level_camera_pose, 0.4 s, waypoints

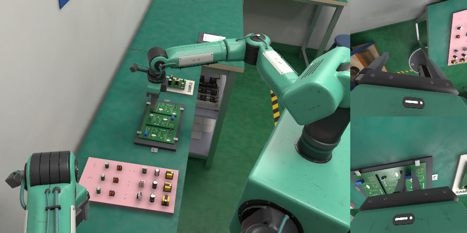R 10 867 1072, 0 100 1, 13 -1 99, 17. L -160 691 386, 0 100 0, 49 0 87, 110. Camera 915, 7 65 76, 99 -11 0
R502717518500600501513499599017 L460673347500600500549500587110

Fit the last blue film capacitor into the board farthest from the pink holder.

R503718518500600501513499599000 L460673346500600500549500587110
